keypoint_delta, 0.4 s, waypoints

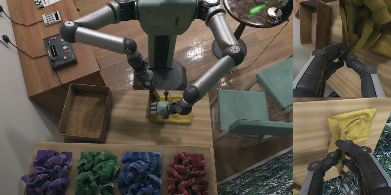R -2 1064 492, 32 92 -24, 94 -33 2, 0, tips 0 -7 145, 23 -4 145, 0 10 149, -23 1 147. L 0 1071 359, -64 74 19, 76 65 5, 0, tips 0 8 145, 23 2 145, 0 -9 149, -23 -1 145. Base. Camera 2008, -2 93 38, 100 3 0

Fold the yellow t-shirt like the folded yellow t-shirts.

R542494499482505500491504500t500509496i500500500m500489496r500496498 L538498499496497500497497500t500492496i500501499m500511495r500500500 B500500500
